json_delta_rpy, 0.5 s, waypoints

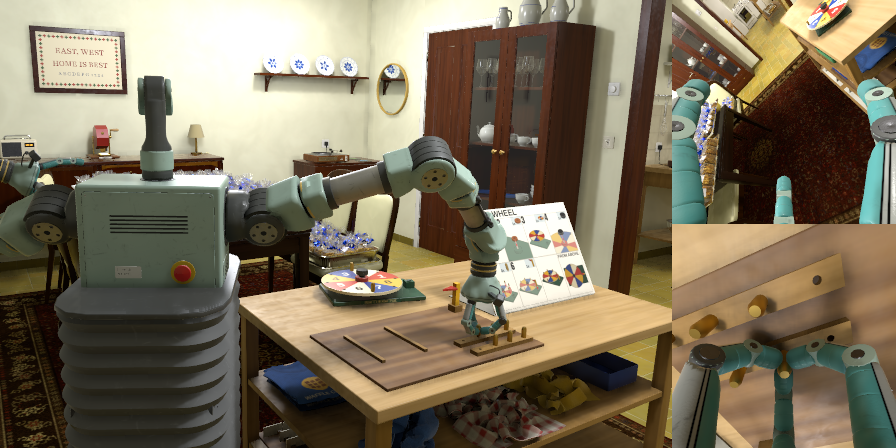R 89 -737 27, 0 0 -100, 40 92 0, 6, tips 0 -10 131, 9 6 132, -10 6 132. L 436 309 317, 39 -85 -35, -92 -33 -21, 142, tips 0 82 147, 71 -41 147, -71 -41 147. Base. Camera -1226 -270 572, 97 -9 -20, -8 -100 2

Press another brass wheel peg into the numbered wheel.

{"right": {"position": {"x": 36.1, "y": 13.1, "z": 77.6}, "rotation": {"roll": -0.1, "pitch": 0.0, "yaw": 0.0}, "thumb": {"thumb_x": 0.0, "thumb_y": 15.8, "thumb_z": -13.0}, "index": {"index_x": -21.7, "index_y": -13.3, "index_z": -22.6}, "middle": {"middle_x": 22.1, "middle_y": -13.0, "middle_z": -22.6}}, "left": {"position": {"x": -0.1, "y": 0.4, "z": 0.0}, "rotation": {"roll": 0.0, "pitch": 0.1, "yaw": 0.0}}, "base": {"forward": -0.1, "left": 0.0, "turn_left": 0.0}}
